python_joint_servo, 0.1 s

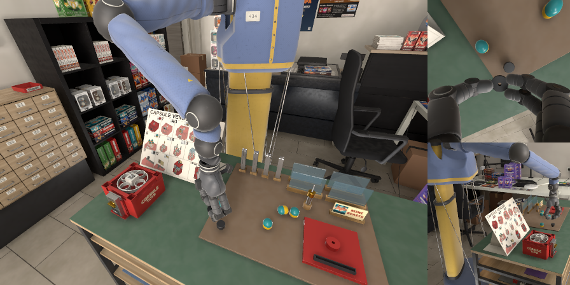R joints 82 35 -112 85 -63 -5 108, 811 -240 96, 2 1 -100, 84 55 2, 21, tips 0 -22 158, 15 22 159, -15 22 159. Torso joints 921. Base. Camera 1244 -208 650, -84 -4 -55, -3 100 -2
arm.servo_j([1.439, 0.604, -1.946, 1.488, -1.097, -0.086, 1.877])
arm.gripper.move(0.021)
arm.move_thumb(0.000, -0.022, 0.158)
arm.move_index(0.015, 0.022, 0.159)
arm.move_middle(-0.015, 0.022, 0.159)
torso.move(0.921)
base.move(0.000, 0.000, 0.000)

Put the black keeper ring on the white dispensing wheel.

arm.servo_j([1.475, 0.707, -1.959, 1.562, -1.109, -0.069, 1.738])
arm.gripper.move(0.007)
arm.move_thumb(0.000, -0.009, 0.150)
arm.move_index(0.015, 0.012, 0.154)
arm.move_middle(-0.015, 0.012, 0.154)
